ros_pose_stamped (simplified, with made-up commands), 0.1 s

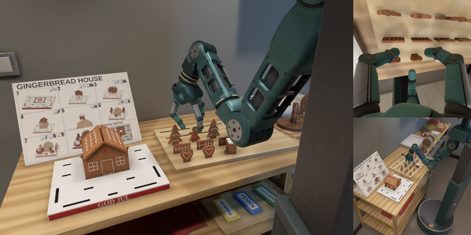R 438 187 128, 8 -20 -98, -16 -97 18, 59, tips 0 -38 153, 33 19 153, -33 19 153. Base. Camera -325 243 448, 93 0 -36, -1 -100 -2
pose: {position: {x: 0.4380, y: 0.1874, z: 0.1284}, orientation: {x: 0.991, y: -0.079, z: 0.048, w: 0.095}}
gripper: {position: 0.0593}
thumb: {thumb_x: 0.0000, thumb_y: -0.0382, thumb_z: 0.1528}
index: {index_x: 0.0328, index_y: 0.0189, index_z: 0.1526}
middle: {middle_x: -0.0327, middle_y: 0.0189, middle_z: 0.1528}
base: {forward: 0.0000, left: 0.0000, turn_left: 0.000}

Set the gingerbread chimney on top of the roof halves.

pose: {position: {x: 0.4385, y: 0.1259, z: 0.1199}, orientation: {x: 0.985, y: -0.161, z: 0.024, w: 0.058}}
thumb: {thumb_x: 0.0000, thumb_y: -0.0378, thumb_z: 0.1528}
index: {index_x: 0.0325, index_y: 0.0189, index_z: 0.1525}
middle: {middle_x: -0.0324, middle_y: 0.0189, middle_z: 0.1528}
base: {forward: -0.0001, left: 0.0000, turn_left: 0.000}
